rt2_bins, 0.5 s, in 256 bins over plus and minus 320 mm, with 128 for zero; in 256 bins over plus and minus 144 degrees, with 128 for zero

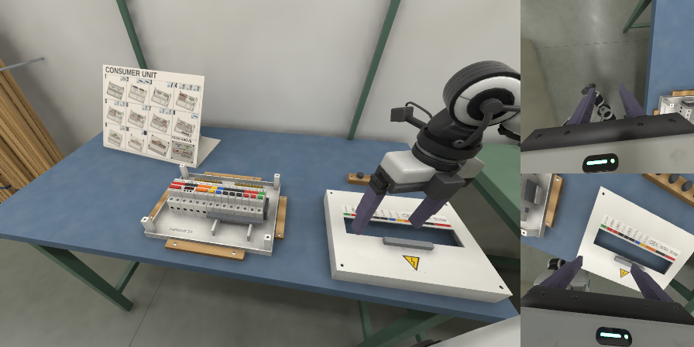R 306 -342 122, 1 1 -100, -18 -98 -2, 116. L 360 353 163, 0 0 -100, 92 -38 0, 55. Base. Camera 150 -26 474, 71 -23 -67, -30 -95 0

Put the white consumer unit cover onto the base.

0 118 105 117 128 128 116 25 128 128 128 128 128 128 145 128 128 128
